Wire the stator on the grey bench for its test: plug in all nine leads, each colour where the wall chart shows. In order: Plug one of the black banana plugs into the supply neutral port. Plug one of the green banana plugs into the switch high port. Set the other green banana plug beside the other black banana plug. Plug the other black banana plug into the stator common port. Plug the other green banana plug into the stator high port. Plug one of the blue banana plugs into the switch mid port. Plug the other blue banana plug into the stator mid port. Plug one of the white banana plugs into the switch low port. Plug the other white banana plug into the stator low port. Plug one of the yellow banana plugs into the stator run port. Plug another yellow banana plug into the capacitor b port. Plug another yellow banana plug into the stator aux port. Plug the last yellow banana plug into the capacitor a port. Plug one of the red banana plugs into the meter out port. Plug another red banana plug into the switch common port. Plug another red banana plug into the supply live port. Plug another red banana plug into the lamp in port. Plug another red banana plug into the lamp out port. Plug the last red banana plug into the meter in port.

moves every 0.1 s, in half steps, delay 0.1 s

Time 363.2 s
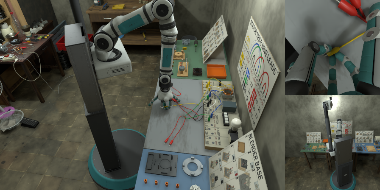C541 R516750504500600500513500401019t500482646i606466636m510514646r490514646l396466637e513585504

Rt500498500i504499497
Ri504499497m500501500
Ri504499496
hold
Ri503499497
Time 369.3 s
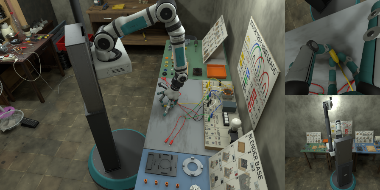C541 R517749506459591494590541513022t500481645i607465635m512516645r489515645l399467639e517592511

hold
Rl501500501
Rl501500500
R497500500l499499499
Rl500500499
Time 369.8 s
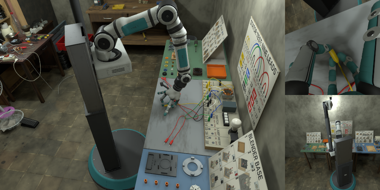C541 R517749506454589493588546512022t500481645i607465635m512516645r489515645l399467639e519595512

hold
R494500501m500500501l501501501
Rr501501500
R497500500
Rt500501500
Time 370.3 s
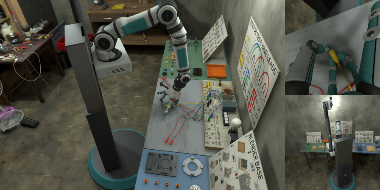C541 R517749507454589493588546512022t500481645i607465635m512515645r489515645l398467638e519595512

hold
R500500500499500507500r501500500
R503500500497500523500t500500499r500500501
R506500499494498534500t500499500r499500500
R507500501492496537500m500501500
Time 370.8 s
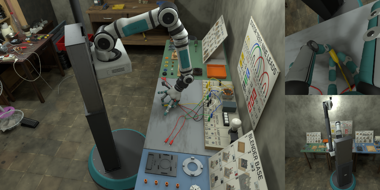C541 R517748507444583492582556512022t500481645i607465635m512515645r489515645l399467639e520598513

R504500501492496537500m500501500r500501500
R504500501492498537500r500501500
R503500500495498529500
R500502500498498516500
Rm500503501r500502501
